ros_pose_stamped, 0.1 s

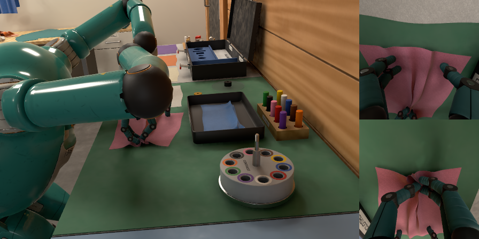R 351 -79 15, -2 1 -100, -99 11 2, 0, tips 0 -5 143, 12 7 145, -12 7 145. L 392 95 16, -1 0 -100, 99 -10 -1, 86, tips 0 53 145, 12 -55 146, -12 -45 146. Base. Camera 395 -927 433, 8 91 -40, 99 -12 -7
right_pose: {position: {x: 0.3513, y: -0.0792, z: 0.0155}, orientation: {x: 0.668, y: -0.744, z: -0.012, w: 0.005}}
right_gripper: {position: 0.0000}
right_thumb: {thumb_x: 0.0000, thumb_y: -0.0046, thumb_z: 0.1427}
right_index: {index_x: 0.0115, index_y: 0.0072, index_z: 0.1446}
right_middle: {middle_x: -0.0115, middle_y: 0.0070, middle_z: 0.1448}
left_pose: {position: {x: 0.3919, y: 0.0947, z: 0.0159}, orientation: {x: -0.742, y: -0.670, z: 0.005, w: 0.004}}
left_gripper: {position: 0.0857}
left_thumb: {thumb_x: 0.0000, thumb_y: 0.0526, thumb_z: 0.1451}
left_index: {index_x: 0.0115, index_y: -0.0550, index_z: 0.1458}
left_middle: {middle_x: -0.0115, middle_y: -0.0454, middle_z: 0.1462}
base: {forward: 0.0000, left: 0.0000, turn_left: 0.000}

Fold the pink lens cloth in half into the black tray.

right_pose: {position: {x: 0.3514, y: -0.0792, z: 0.0153}, orientation: {x: 0.668, y: -0.744, z: -0.011, w: 0.005}}
right_thumb: {thumb_x: 0.0000, thumb_y: 0.0172, thumb_z: 0.1287}
right_index: {index_x: 0.0115, index_y: -0.0110, index_z: 0.1355}
right_middle: {middle_x: -0.0115, middle_y: -0.0115, middle_z: 0.1348}
left_pose: {position: {x: 0.3895, y: 0.0954, z: 0.0139}, orientation: {x: -0.742, y: -0.670, z: 0.005, w: 0.004}}
left_gripper: {position: 0.0943}
left_thumb: {thumb_x: 0.0000, thumb_y: 0.0582, thumb_z: 0.1452}
left_index: {index_x: 0.0115, index_y: -0.0543, index_z: 0.1463}
left_middle: {middle_x: -0.0115, middle_y: -0.0535, middle_z: 0.1468}
base: {forward: 0.0001, left: 0.0000, turn_left: 0.000}
